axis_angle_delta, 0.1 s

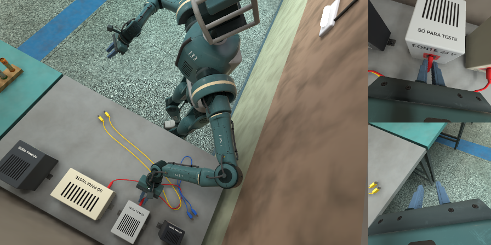R 479 -216 146, 67 8 -74, 11 -99 0, 31. L 369 565 53, 39 53 -75, 80 -59 0, 11. Base. Camera 364 585 1091, -23 -34 -91, -97 16 18

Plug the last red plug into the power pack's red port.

left position: -0.1 -0.1 0.0; rotation: 0.85 -0.52 -0.03 0.2; gripper: 0.0
base: 0.0 0.0 0.0
